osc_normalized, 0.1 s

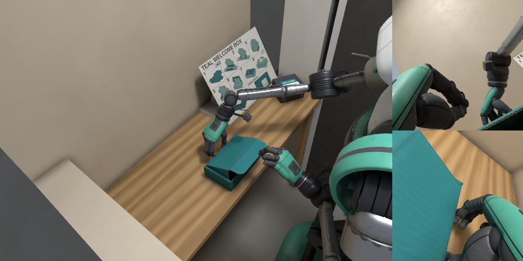R 541 -19 48, -1 0 -100, 26 97 -1, 45, tips 15 17 124, 24 77 126, 6 77 126, -10 40 66, -21 39 60. L 338 5 160, 93 -12 -34, -34 4 -94, 0, tips 16 -43 124, 23 -50 125, 8 -50 124, -10 -40 63, -21 -40 57. Base. Camera 108 590 910, 47 -54 -70, -82 -55 -13

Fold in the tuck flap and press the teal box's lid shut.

[0.000, 0.000, 0.000, 0.000, 0.000, 0.000, 0.06, 0.000, 0.000, 0.000, 0.000, 0.000, 0.000, 0.000, 0.000, 0.000, 0.000, 0.000, 0.000, 0.000, 0.000, 0.000, 0.000, 0.000, -0.021, -0.012, -0.017, 0.000, 1.00, 0.002, 0.013, 0.000, 0.002, -0.013, 0.000, -0.004, -0.012, 0.000, 0.000, 0.000, 0.000, -0.005, 0.006, 0.002, 0.000, 0.000, 0.000]
